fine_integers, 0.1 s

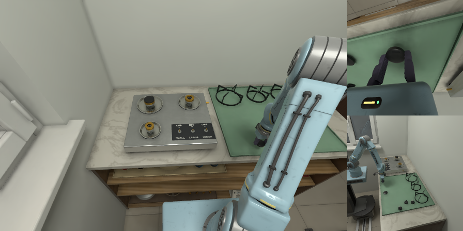R 407 -237 919, 0 0 -100, 0 100 0, 38. Base. Camera 20 180 1541, 68 -4 -73, -5 -100 0
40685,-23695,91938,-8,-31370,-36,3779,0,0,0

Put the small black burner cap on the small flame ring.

41546,-18769,93890,8,-31363,-36,0,-2,-4,0
